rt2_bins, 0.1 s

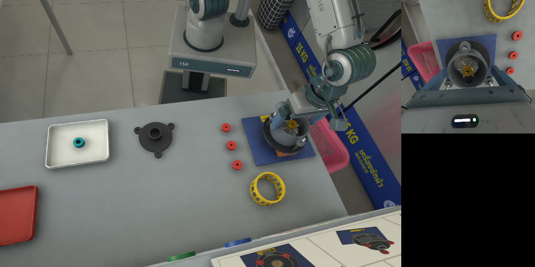R 501 261 933, 0 0 -100, 27 -96 0, 110. Camera 844 -38 1463, -46 7 -88, -6 99 11

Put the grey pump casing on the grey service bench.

0 128 128 122 128 128 128 0
